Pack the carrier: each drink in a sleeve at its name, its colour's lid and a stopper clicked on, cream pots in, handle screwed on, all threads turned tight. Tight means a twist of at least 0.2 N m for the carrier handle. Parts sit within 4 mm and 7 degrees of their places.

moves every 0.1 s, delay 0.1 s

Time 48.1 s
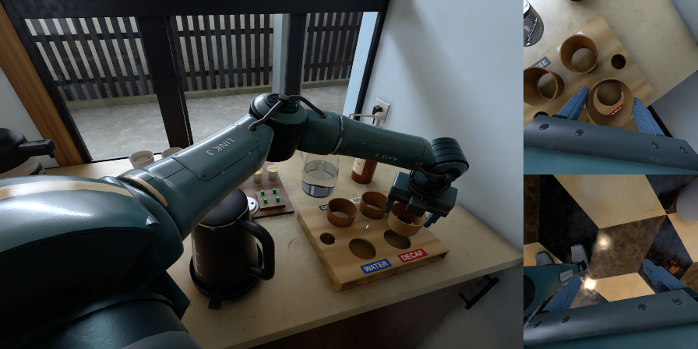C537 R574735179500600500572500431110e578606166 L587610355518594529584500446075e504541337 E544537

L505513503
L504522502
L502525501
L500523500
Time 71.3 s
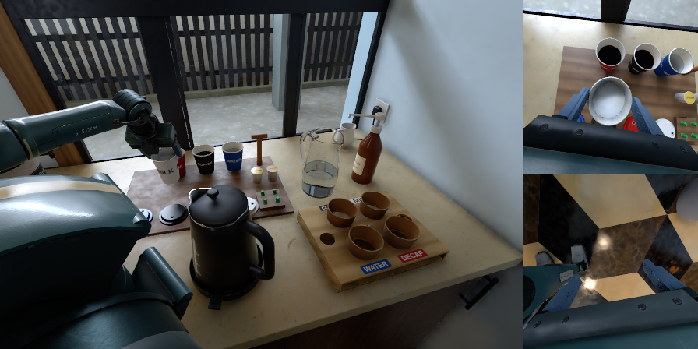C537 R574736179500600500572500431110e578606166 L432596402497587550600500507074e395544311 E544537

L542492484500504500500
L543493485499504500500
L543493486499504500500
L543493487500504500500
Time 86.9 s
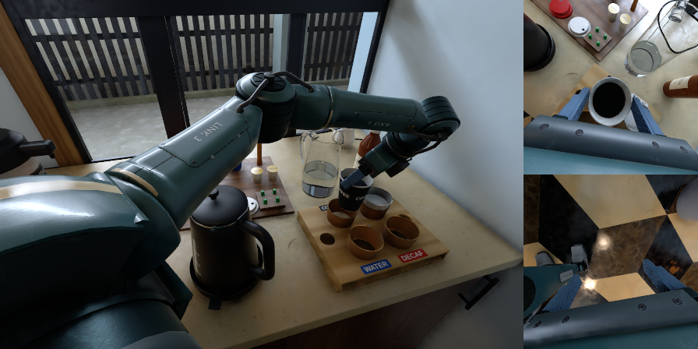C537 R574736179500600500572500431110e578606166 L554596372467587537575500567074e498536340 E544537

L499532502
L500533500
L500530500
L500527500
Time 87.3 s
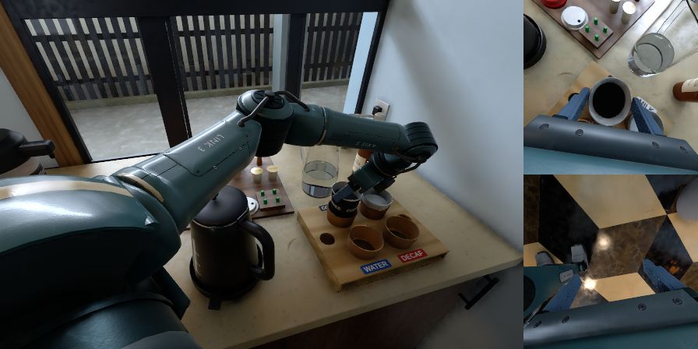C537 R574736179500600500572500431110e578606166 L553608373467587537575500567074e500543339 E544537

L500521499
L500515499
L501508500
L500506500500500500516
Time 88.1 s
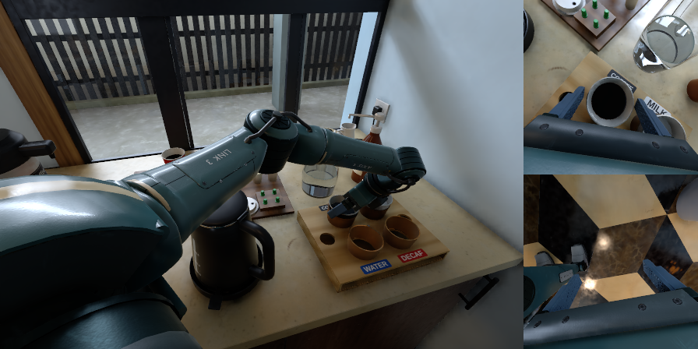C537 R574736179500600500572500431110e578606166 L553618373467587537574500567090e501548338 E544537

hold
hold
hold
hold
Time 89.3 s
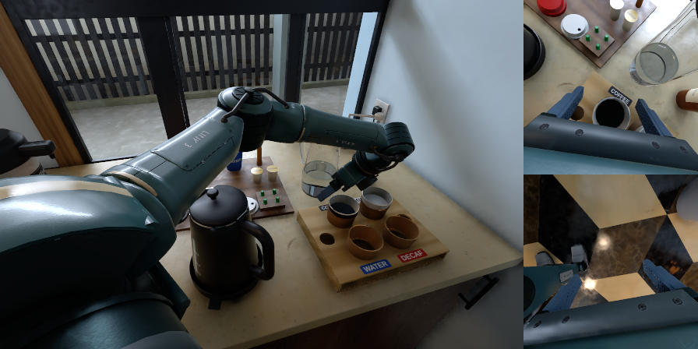C537 R574736179500600500572500431110e578606166 L541605379468587538576499565093e483539346 E544537

L447497525500506501500e448491510
L448497525500506501500
L448498525500506500500
L447499525500506500500
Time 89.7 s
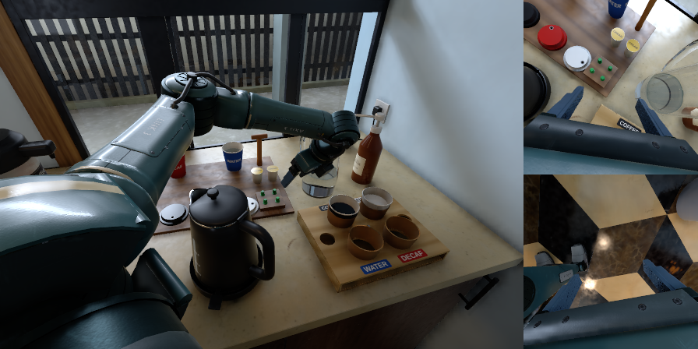C537 R574736179500600500572500431110e578606166 L518604389472587541582500557093e460536349 E544537

L448499525500506500500
L448498525500506501500
L448497525500507501500
L448498525500507500500
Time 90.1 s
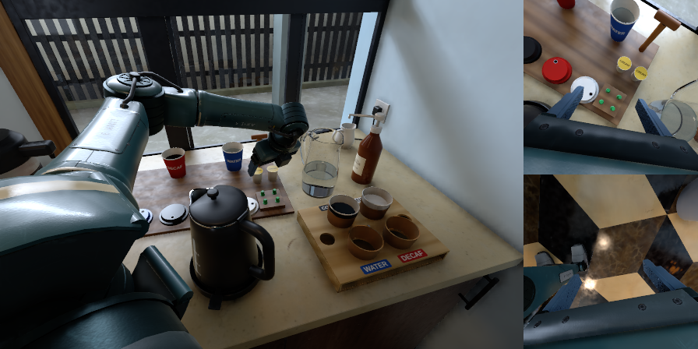C537 R574736179500600500572500431110e578606166 L493603401476587544588500548093e440537346 E544537

L448498525500506500500e463501487
L448498525501506500500e466501486
L449498525501506500500e468503485
L447498525500506500500e472504485
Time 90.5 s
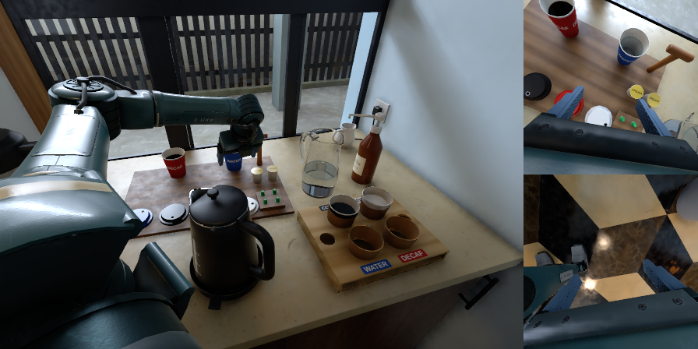C537 R574736179500600500572500431110e578606166 L471602412480587546592500540093e425538340 E544537

L447498525500506500500
L448498525500506500500
L448498525501506501500
L448498524501507501500
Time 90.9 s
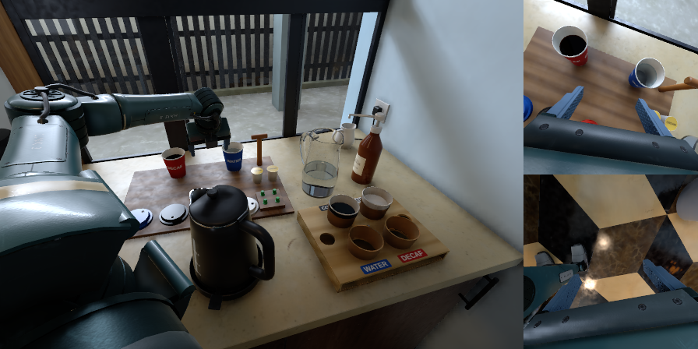C537 R574736179500600500572500431110e578606166 L449601422484587547595500532093e417540334 E544537

L448499524500507500500
L449500524500506500500
L453504523501504500500
L461508519501503501500
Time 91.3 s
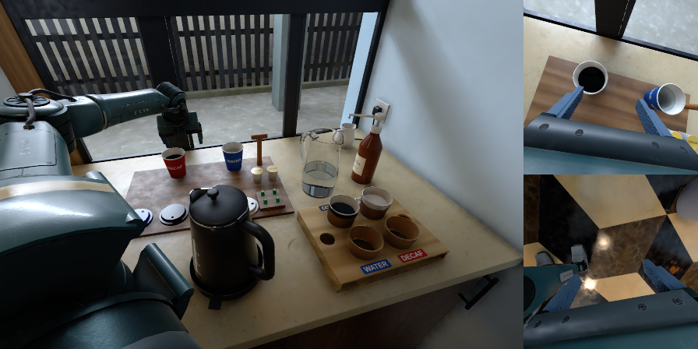C537 R574736179500600500572500431110e578606166 L428602432489587548597500524093e416541334 E544537

L474511512
L488512506
L496508503
L499503501
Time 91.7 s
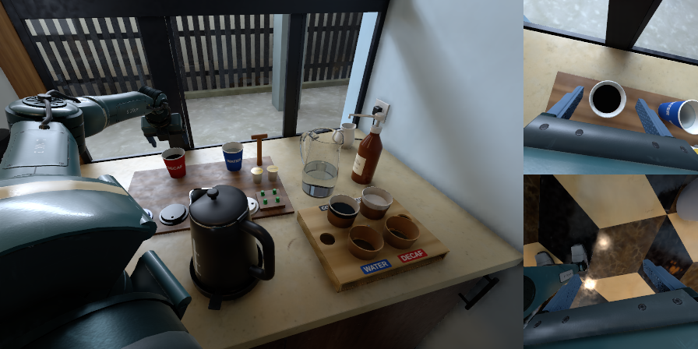C537 R574736179500600500572500431110e578606166 L420606436489587549598500522093e419542336 E544537

hold
hold
L500500500
hold
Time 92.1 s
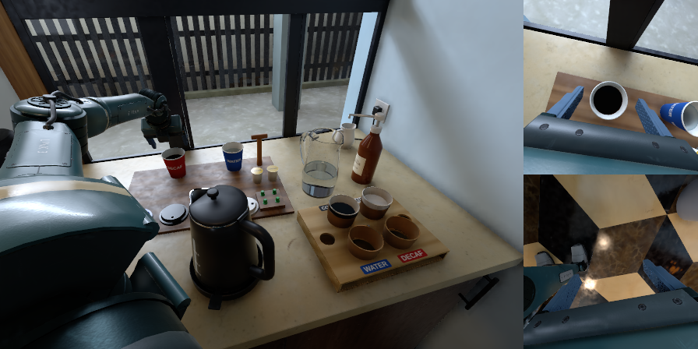C537 R574736179500600500572500431110e578606166 L420606436489586549598500522093e419542336 E544537

hold
L500507500
L501513501500501499497
L501518501
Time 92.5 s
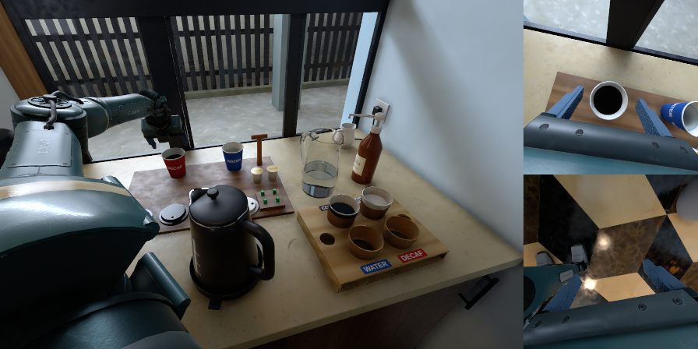C537 R574736179500600500572500431110e578606166 L420608436489586549598500522092e420543336 E544537

L500520500500500500497
L500518500
L501513500500500500497
L500506500
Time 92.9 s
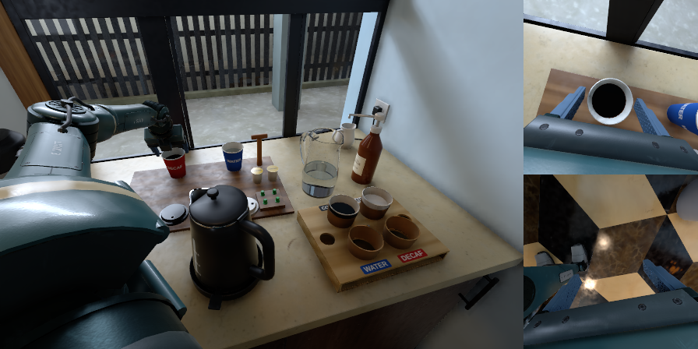C537 R574736179500600500572500431110e578606166 L420616436489587549598500522084e422545338 E544537

L500502500500500500497
L500500500
L500500500500500500497
hold
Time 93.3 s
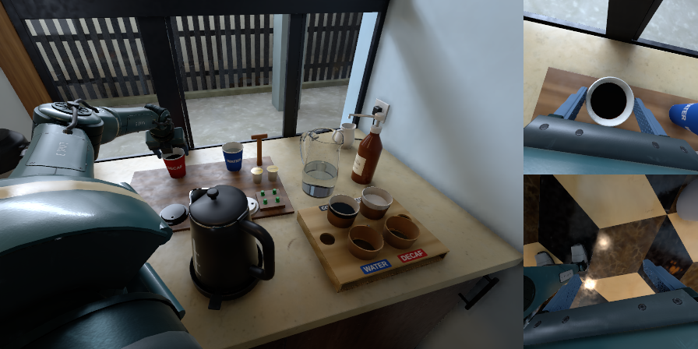C537 R574736179500600500572500431110e578606166 L420617436489587549598500522080e422545338 E544537

L499500500500500500497
hold
L500499500500500500497
L500494500
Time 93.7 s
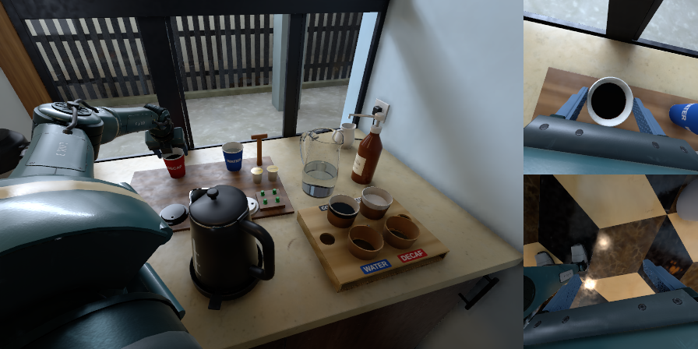C537 R574736179500600500572500431110e578606166 L420617436489587549598500521077e422545338 E544537

L502487499500500500497
L510480494
L519477489500501500500
L529479484500502500497
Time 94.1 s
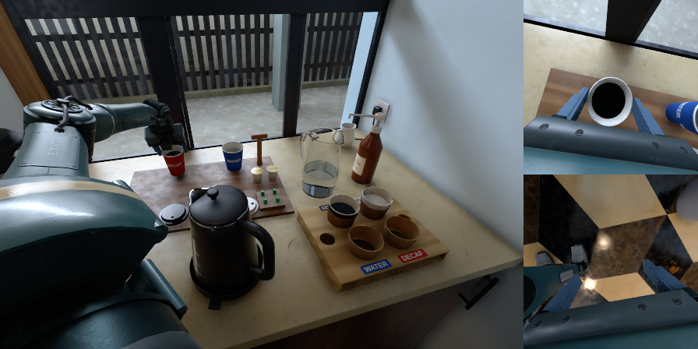C537 R574736179500600500572500431110e578606166 L423611434489587549598500521075e418542335 E544537

L535483480500503500500
L540487477500504500500
L541490477500505499500
L541492477500505499500
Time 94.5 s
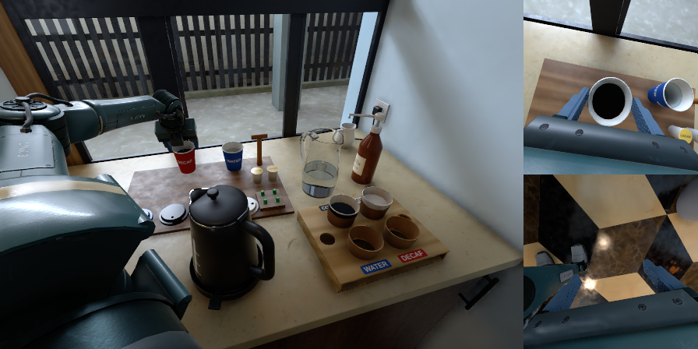C537 R574736179500600500572500431110e578606166 L438604426492587549599500517074e412541331 E544537

L541492477500506500500
L541493477499506500497
L541493477499506500500
L542493476500506500500
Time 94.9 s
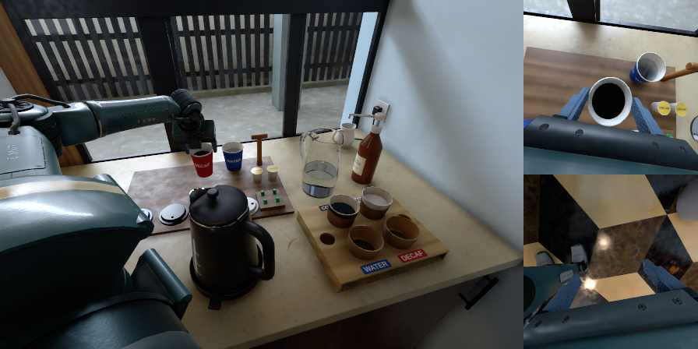C537 R574736179500600500572500431110e578606166 L458601415496587550600500507074e412541330 E544537

L541492476500505500500
L541492476500505500500e508495506
Re501500501 L541493477500506500500e510493508
L541493477500506499500
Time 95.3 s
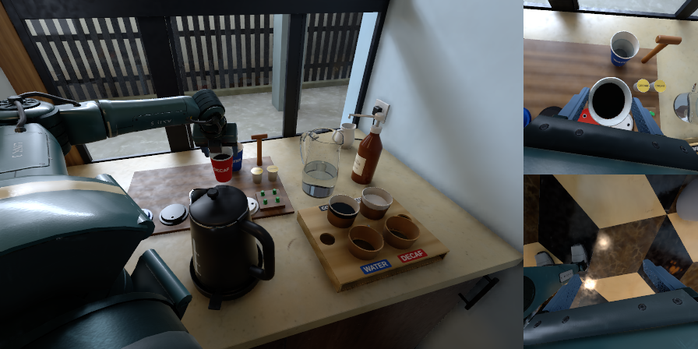C537 R574736179500600500572500431110e578606167 L475598405500587550600500499073e415540333 E544537

L541492477500506500500
L541492476499506500500
L541493477499506500500
L541493477500505500500
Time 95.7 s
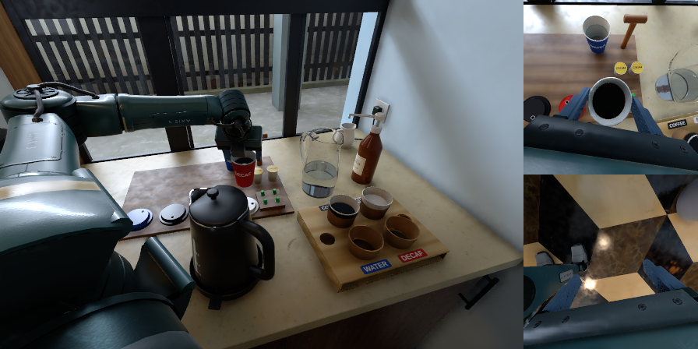C537 R574736179500600500572500431110e578606166 L490595396504587550600500492073e422537337 E544537

L541492476500505500500
L541492476500506500500
L541492476500506499500e527490511
L540493477500506500500
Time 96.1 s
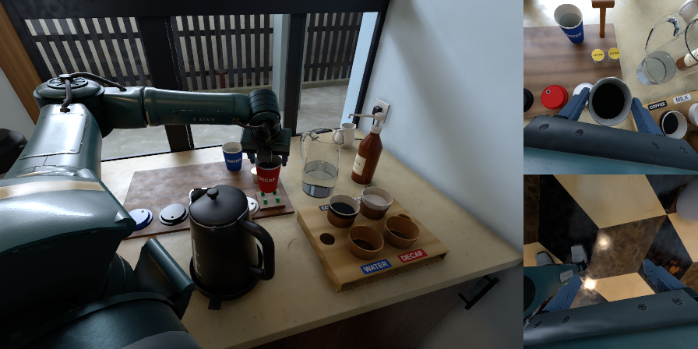C537 R574736179500600500572500431110e578606166 L508592386508587549599500484073e432535343 E544537

L541492477500506500500
L541493476500506500500
L541492476500506500500
L541492476500506500500
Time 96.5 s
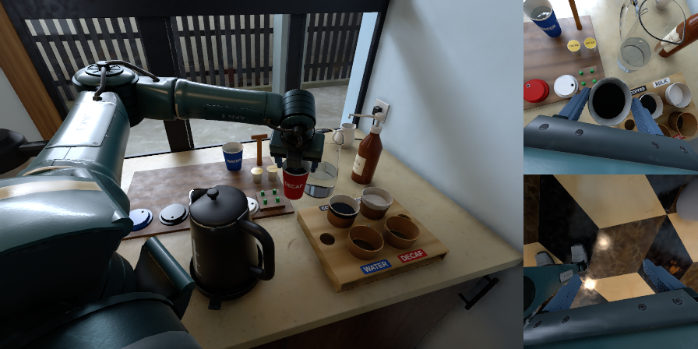C537 R574736179500600500572500431110e578606166 L527589375513587548597500474073e446532347 E544537

L541492476500505499500e537490504
L541492477500505499500
L541491477500506500500
L541492476500506500500
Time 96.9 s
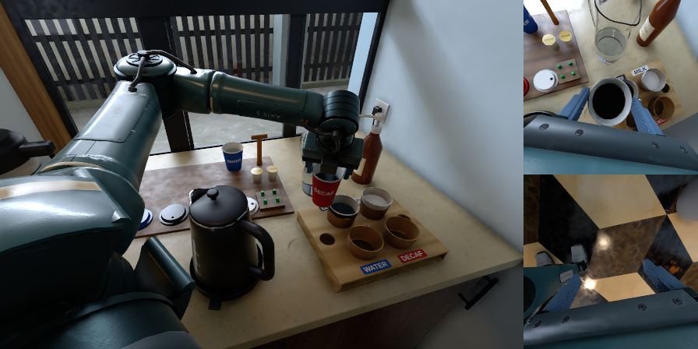C537 R574736179500600500572500431110e578606166 L543586367516587547595500468073e461528348 E544537

L541493476500506500500
L540494476500505500500
L539496477500504500500e539495492
L536500479500503499500e536497491
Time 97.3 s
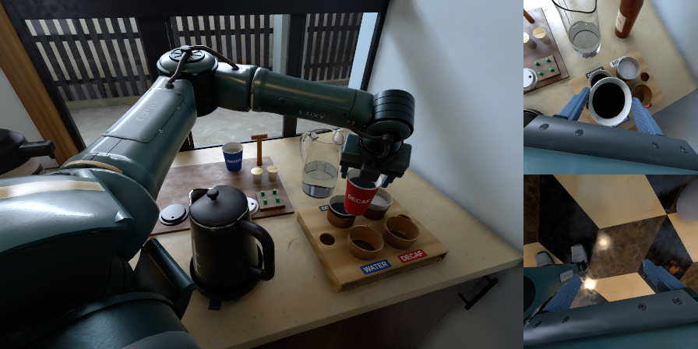C537 R574736179500600500572500431110e578606166 L560584357520587546592500460073e478527346 E544537

L531504482e532500491
L520508488500501500500
L509509494
L502506499
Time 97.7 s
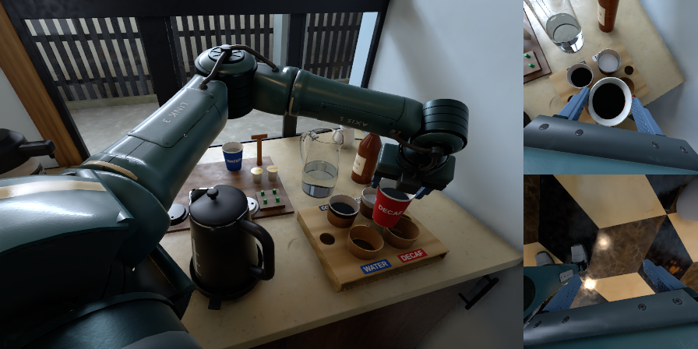C537 R574736179500600500572500431110e578606166 L571586350521587545591500458073e488527343 E544537

L501502500
hold
hold
hold
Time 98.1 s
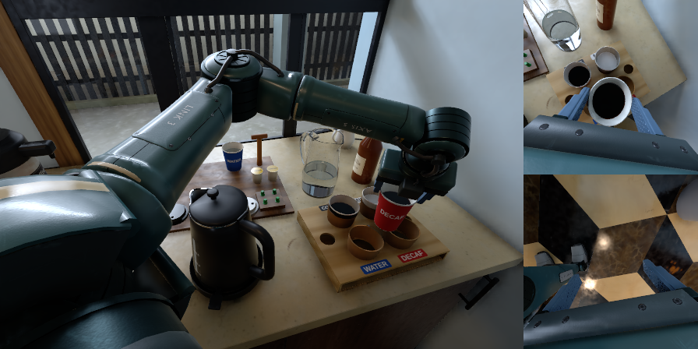C537 R574736179500600500572500431110e578606166 L572587350521587545591500458073e488528343 E544537

L506500502
L513502505
L522505508
L527508510
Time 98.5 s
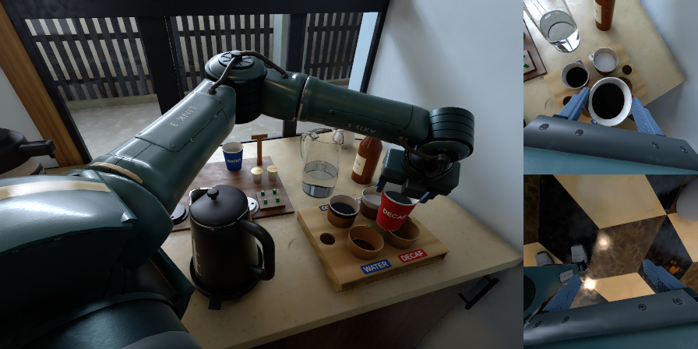C537 R574736179500600500572500431110e578606166 L576588351521587545591500458073e492529342 E544537

L528512511
L525517509501500499500
L517524506
L508530503
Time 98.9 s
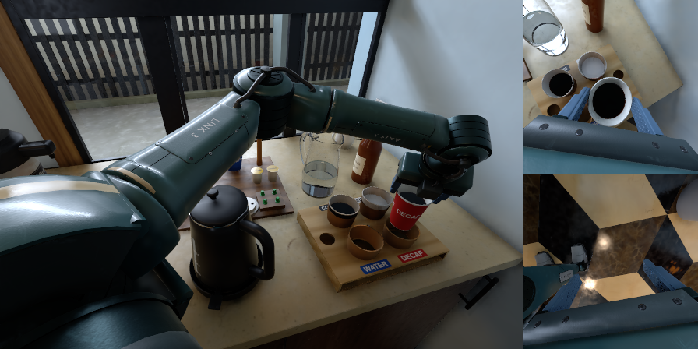C537 R574736179500600500572500431110e578606166 L587594356521587545591500458073e501535338 E544537

L502533502
L500533501
L500531500
L500527500
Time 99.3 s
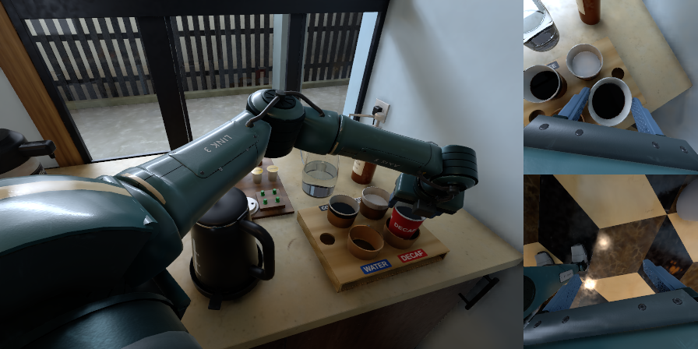C537 R574736179500600500572500431110e578606166 L588608356521586546591500458073e503542337 E544537

L500521500
L500515499
L500510500
L500506500500500500516
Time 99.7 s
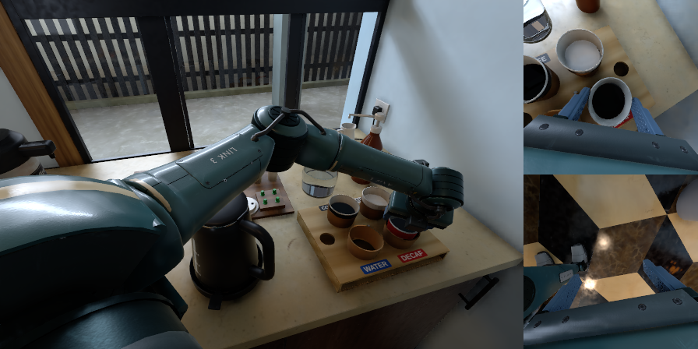C537 R574736179500600500572500431110e578606166 L588617356521586545591500458073e504546336 E544537

L500503500
L500503500
hold
hold
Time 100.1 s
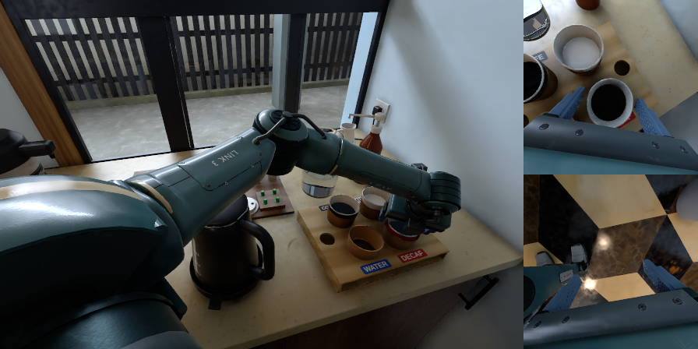C537 R574736179500600500572500431110e578606166 L588618356521586545591500458089e505547336 E544537

hold
L500493500
L499484500
L495477503
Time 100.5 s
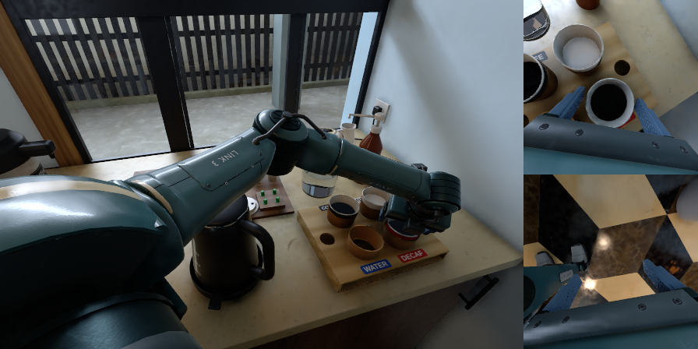C537 R574736179500600500572500431110e578606166 L588615356522586545591500458089e504545336 E544537

L489475507500499500503e489482509
L477478516500498500500
L465482524501497500500
L457486530501496500500
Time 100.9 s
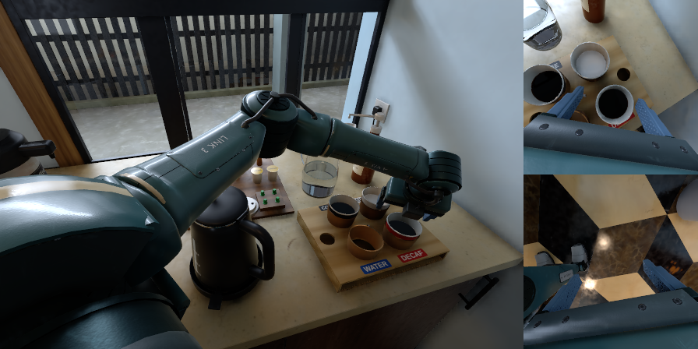C537 R574736179500600500572500431110e578606166 L579606362521586547592500460092e495539342 E544537

L454489532501496500500
L453492533501496500500
L452494533501495500500e457492510
L452495533501495500500
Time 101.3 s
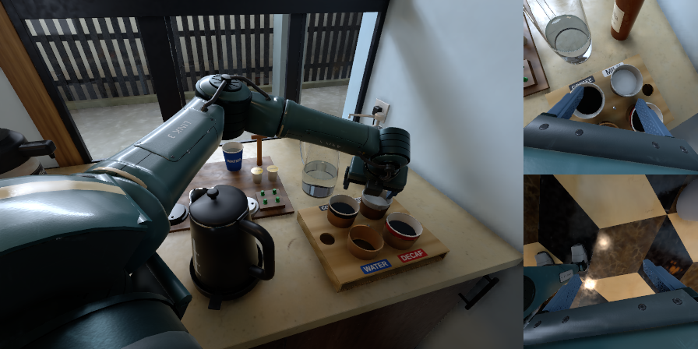C537 R574735179500600500572500431110e578606166 L559602376518585549594500466092e476535347 E544537

L453495534501495500500
L453496535501496500500
L453497534500496500500
L453497535501496500500
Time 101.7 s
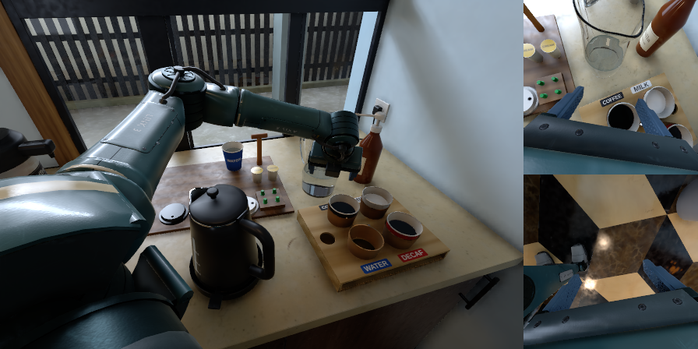C537 R574735179500600500572500431110e578605166 L541600389515585551596500471092e458535349 E544537

L454496535501495500500e467499497
L454497536501495500500e471498496
L455498536501496500500
L455499536501496500500
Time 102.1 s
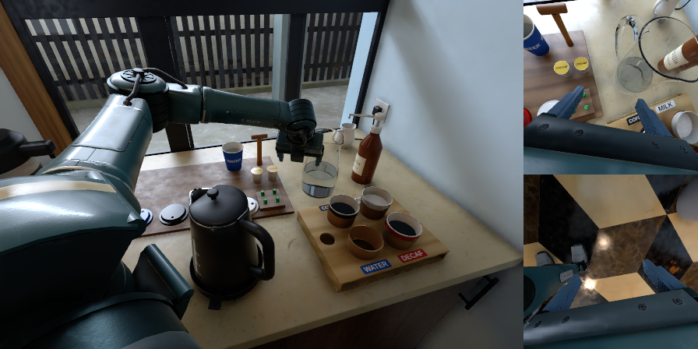C537 R574736179500600500572500431110e578606166 L521599404512584553598500478092e445536347 E544537

L455498537501495500500
L456498538501495500500
L456499539501495500500
L457500539502496500500
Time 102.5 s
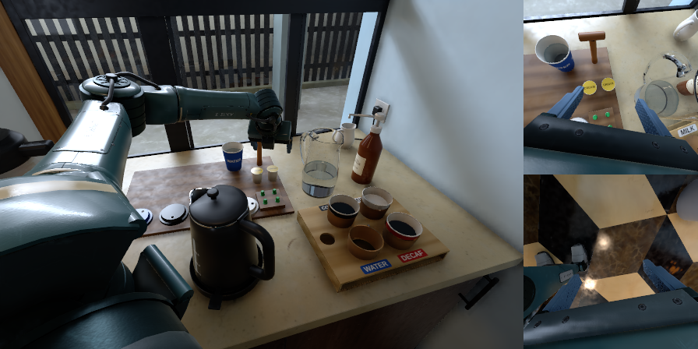C537 R574736179500600500572500431110e578606166 L502598420509583554599500484092e438538345 E544537

L456501539502496500500e497500499
L457503539501495500500
L459504538501495500500
L463509535501496500500
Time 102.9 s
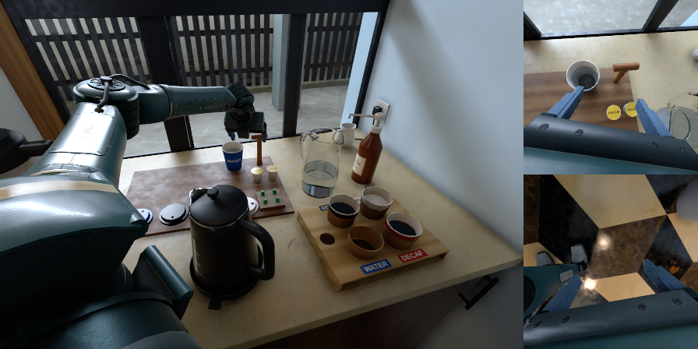C537 R574736179500600500572500431110e578606166 L484599436505583556600500491092e439539345 E544537

L469512530502497500500
L480514519
L491513509
L497508503500499500500
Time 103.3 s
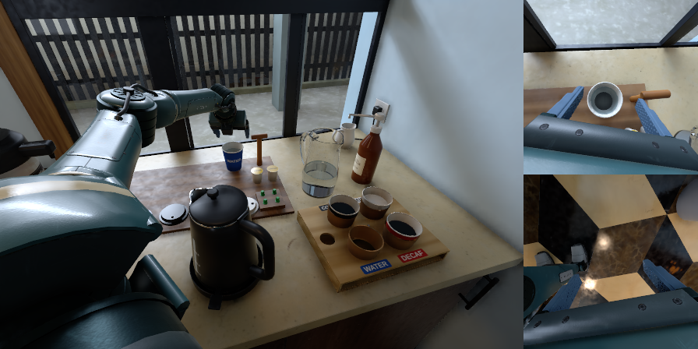C537 R574736179500600500572500431110e578606166 L472604447503582557600500494092e444543347 E544537

L499503501
hold
hold
hold
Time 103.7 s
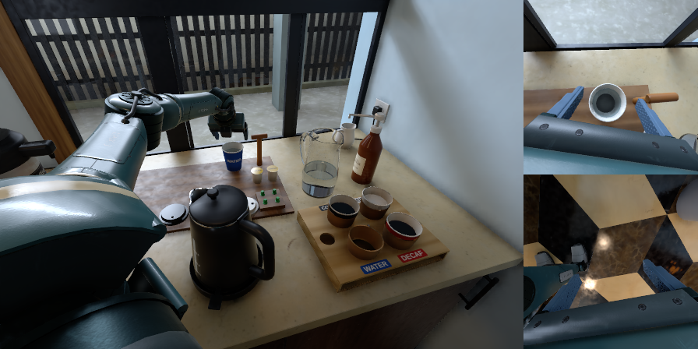C537 R574736179500600500572500431110e578606166 L472606447503582557600500495092e445544347 E544537

L500507500
L500514500500500500497
L500520500
L500521500
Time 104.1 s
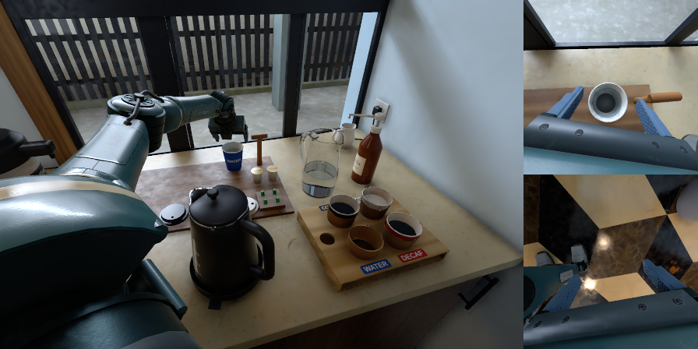C537 R574736179500600500572500431110e578606166 L472611447503582557600500495089e446546347 E544537

L499518500500500500497
L500513500
L500506500500500500497
L500502500
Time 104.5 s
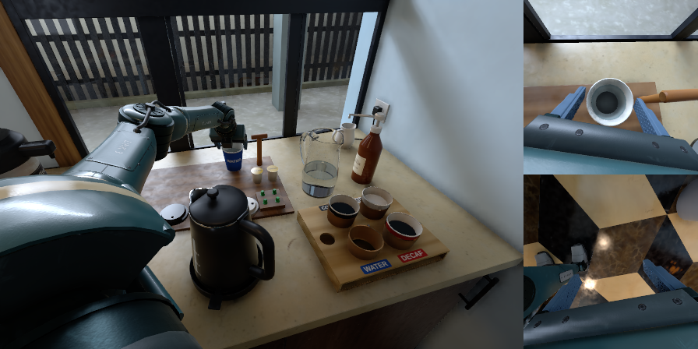C537 R574736179500600500572500431110e578606166 L472616447503582557600500495083e448549347 E544537

L499500500500500500497
hold
L500500500500500500497
hold
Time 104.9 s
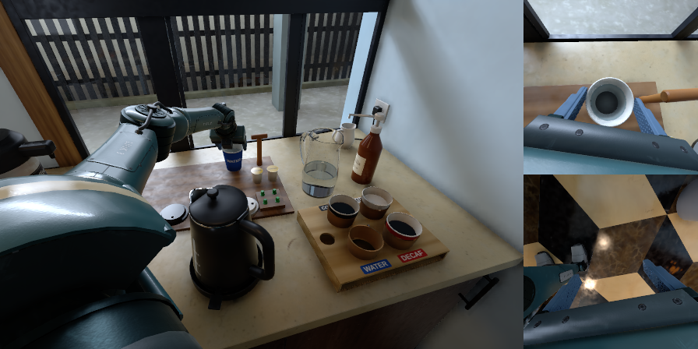C537 R574736179500600500572500431110e578606166 L472617447503582557600500495080e448549347 E544537

L500499500
L500495500500500501497
L500488500
L500478499
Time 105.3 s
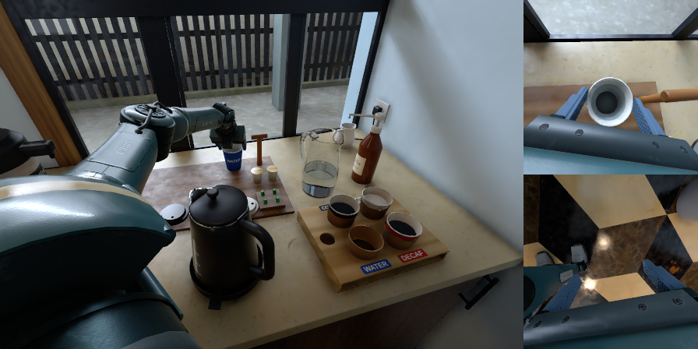C537 R574736179500600500572500431110e578606166 L472615447502582557600501495077e448548347 E544537

L501470497500499499497
L508467492
L514469485500499500500
L521473478500498500497
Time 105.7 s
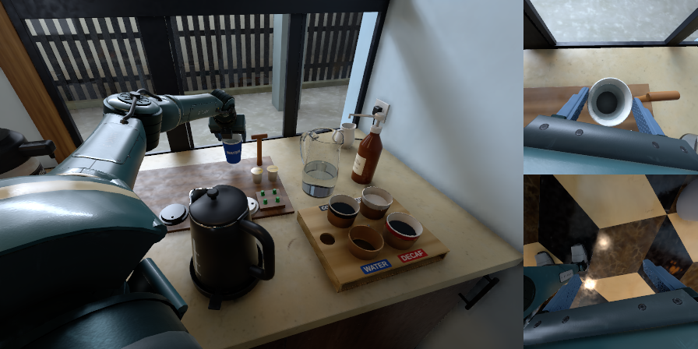C537 R574736179500600500572500431110e578606166 L475602444502582557600500496076e442541346 E544537

L525479472500498500500
L528484469500498500500
L529489468500497500500e495490498
L530492468500497500500e499491499
